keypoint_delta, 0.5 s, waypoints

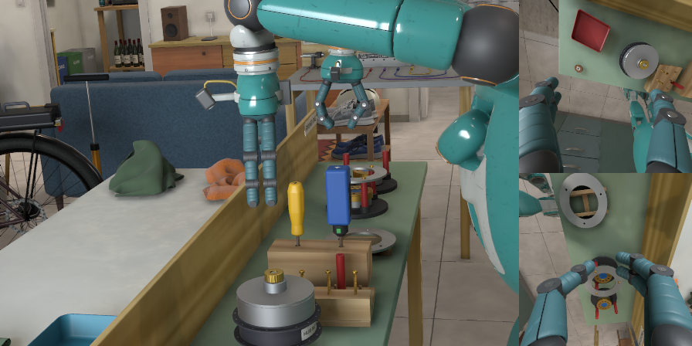R 149 383 1790, -7 100 2, -97 -7 24, 29, tips 0 -24 145, 12 23 147, -12 23 146. L -13 307 1098, 1 100 0, 7 0 100, 126, tips 0 75 145, 12 -74 147, -12 -74 147. Base. Camera 637, -2 26 96, 100 7 0

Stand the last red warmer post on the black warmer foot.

R478460309496499501504499496t500500499i500500500m500500500 L501499500499500500499500500
